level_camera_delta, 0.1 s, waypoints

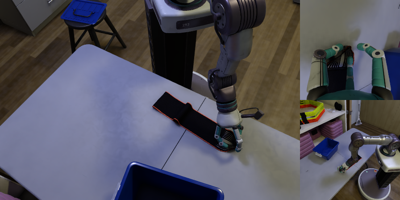R 205 779 302, 19 76 -62, -72 -32 -62, 36, tips 0 -25 123, 22 13 123, -21 12 123. Camera 799, -7 85 53, 100 8 0

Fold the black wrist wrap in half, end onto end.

R494503500500501500489t500506500i494496499m505497500
